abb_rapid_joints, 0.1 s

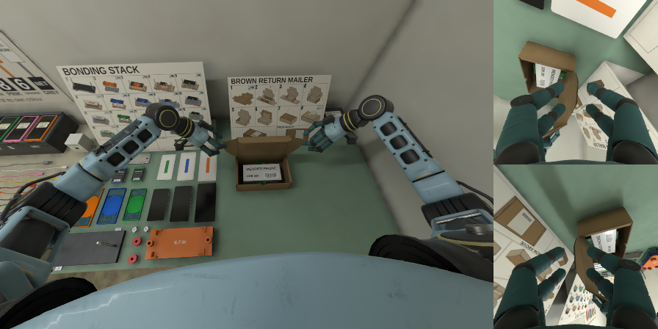R joints 17 51 -14 93 82 -78 -145, 503 -289 1020, 22 53 -82, -91 41 3, 31, tips 19 -24 131, 19 24 131, -19 24 131, -19 -23 131. L joints 49 34 -59 89 77 -64 -124, 528 49 1020, 14 -57 -81, 96 27 -3, 31, tips 18 23 131, 19 -24 131, -19 -23 131, -19 24 131. Torso joints 852. Base. Head -7 59. Camera 121 -9 1537, 51 -6 -86, -12 -99 0
T_ROB_R: MoveAbsJ [17.3,50.8,-14.5,92.6,82.3,-77.7,-145.1], vmax, fine, tool0;
T_ROB_R: g_MoveTo 31.1;
T_ROB_R: Set_thumb [18.6,-23.6,131.0];
T_ROB_R: Set_index [18.6,23.7,131.1];
T_ROB_R: Set_middle [-18.6,23.9,131.3];
T_ROB_R: Set_ring [-18.6,-23.5,131.2];
T_ROB_L: MoveAbsJ [48.9,34.2,-58.5,89.2,77.0,-63.9,-123.5], vmax, fine, tool0;
T_ROB_L: g_MoveTo 30.6;
T_ROB_L: Set_thumb [18.3,23.1,131.2];
T_ROB_L: Set_index [18.6,-23.7,131.0];
T_ROB_L: Set_middle [-18.6,-23.5,131.2];
T_ROB_L: Set_ring [-18.6,23.7,130.9];
Set_torso [852.4];
Set_base [0.0,0.0,0.0];
Set_head [-6.8,59.0];

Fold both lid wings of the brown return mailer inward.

T_ROB_R: MoveAbsJ [16.9,50.5,-14.5,93.0,82.0,-77.0,-145.1], vmax, fine, tool0;
T_ROB_R: g_MoveTo 30.7;
T_ROB_R: Set_thumb [18.6,-23.8,130.4];
T_ROB_R: Set_index [18.6,23.9,131.5];
T_ROB_R: Set_middle [-18.6,23.7,131.6];
T_ROB_R: Set_ring [-18.6,-23.8,131.4];
T_ROB_L: MoveAbsJ [48.6,34.0,-58.8,89.4,76.3,-63.2,-123.3], vmax, fine, tool0;
T_ROB_L: g_MoveTo 30.9;
T_ROB_L: Set_thumb [18.2,23.7,130.8];
T_ROB_L: Set_index [18.6,-23.7,130.9];
T_ROB_L: Set_ring [-18.6,23.9,130.6];
Set_base [-0.1,0.0,0.0];
